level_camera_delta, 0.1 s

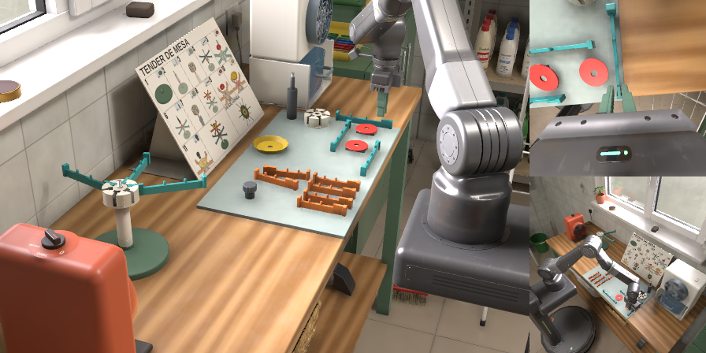R 316 800 1801, 0 100 0, 37 0 93, 13. Base. Camera 859, 0 49 87, 100 -1 0

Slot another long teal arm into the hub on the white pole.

R498517501500501500500 B500500500
